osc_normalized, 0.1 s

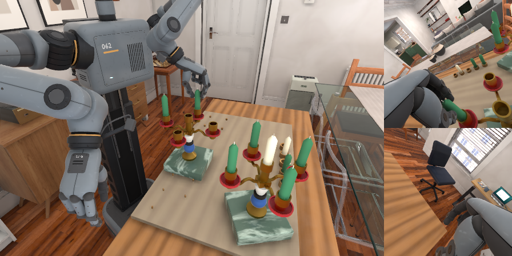R 520 -363 182, 0 1 -100, 66 -75 -1, 28, tips 16 16 123, 26 76 125, 6 43 75, -13 40 67. L 412 92 276, 8 4 -100, -71 -70 -8, 16, tips 16 -30 122, 25 -64 125, 6 -61 124, -14 -43 56. Base. Camera 869 -441 567, -57 63 -53, 75 67 -1

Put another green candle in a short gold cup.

[0.000, 0.000, 0.000, 0.000, 0.000, 0.000, 0.43, 0.000, 0.000, 0.000, 0.000, 0.000, 0.000, 0.000, 0.000, 0.000, 0.000, 0.000, 0.000, 0.000, 0.000, 0.000, 0.000, 0.000, 0.000, 0.55, 0.000, 0.027, 0.002, 0.004, -0.026, -0.001, 0.000, -0.030, 0.003, 0.000, 0.003, 0.012, 0.000, 0.000, 0.000]
